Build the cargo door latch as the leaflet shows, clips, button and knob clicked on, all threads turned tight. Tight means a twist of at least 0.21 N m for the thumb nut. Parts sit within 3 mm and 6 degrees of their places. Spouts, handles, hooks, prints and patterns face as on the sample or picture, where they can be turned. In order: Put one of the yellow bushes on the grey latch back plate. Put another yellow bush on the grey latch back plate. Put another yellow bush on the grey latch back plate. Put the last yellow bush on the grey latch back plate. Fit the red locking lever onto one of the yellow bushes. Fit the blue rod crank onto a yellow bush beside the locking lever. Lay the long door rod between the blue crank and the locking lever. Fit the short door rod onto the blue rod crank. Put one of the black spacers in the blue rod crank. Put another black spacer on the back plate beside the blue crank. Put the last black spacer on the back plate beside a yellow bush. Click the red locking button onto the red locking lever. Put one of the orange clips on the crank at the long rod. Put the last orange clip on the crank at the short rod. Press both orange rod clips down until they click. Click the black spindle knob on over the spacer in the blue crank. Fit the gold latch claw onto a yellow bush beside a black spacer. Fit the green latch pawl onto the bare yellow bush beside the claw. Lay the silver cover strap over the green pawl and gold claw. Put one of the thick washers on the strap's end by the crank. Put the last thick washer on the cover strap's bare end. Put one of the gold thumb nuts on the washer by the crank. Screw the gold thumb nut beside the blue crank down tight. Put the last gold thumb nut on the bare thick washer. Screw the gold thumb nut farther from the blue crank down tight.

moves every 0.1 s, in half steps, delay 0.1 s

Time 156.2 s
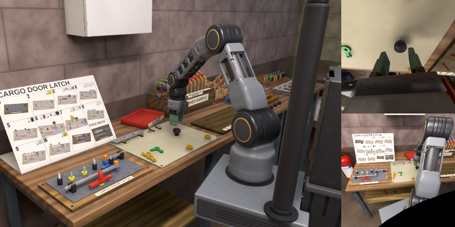C520 R512629576499600500541500591047e547529518

R501530504
R500516500
R500506498
hold
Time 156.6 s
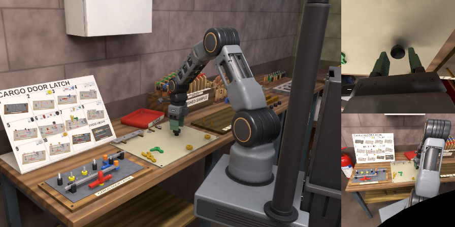C520 R512633577499600501542500591047e546530520

hold
R500510500
R500522500
R500524500
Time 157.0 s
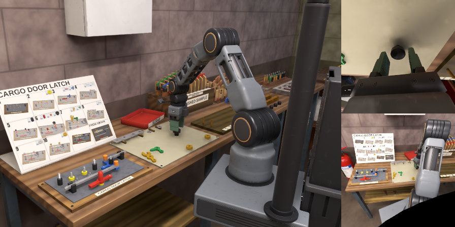C520 R512635577499600501542500591047e546531521

R500518500
R500514498
R500510500
hold
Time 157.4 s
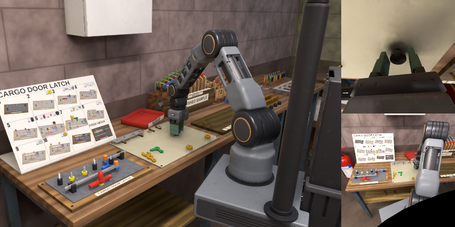C520 R512639577499600501542500591047e545533522

hold
R500500500500500500460
R500500500500500500460
R500500500500500500460
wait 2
R500500500500500500461
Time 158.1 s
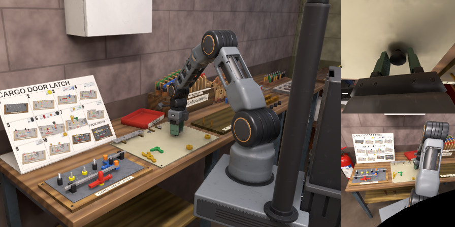C520 R512639577499600501542500591036e545533522

hold
hold
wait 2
R500492500
R500480498
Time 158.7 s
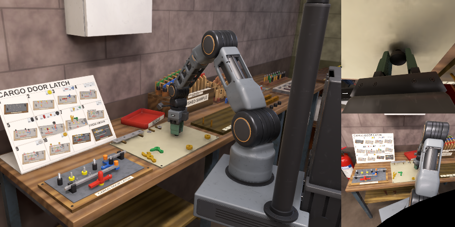C520 R512638577499600501542500591034e545532522

R498460498
R497444493500502500500
R492438489
R488440482500504498500
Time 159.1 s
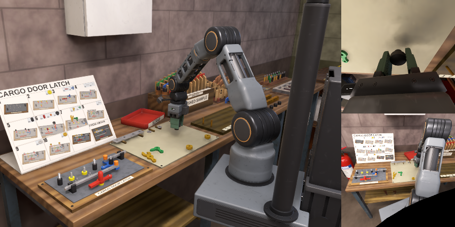C520 R512628576499600501543500590034e547528517

R483448475
R478454469498504500500
R473464462
R470470455500504500500
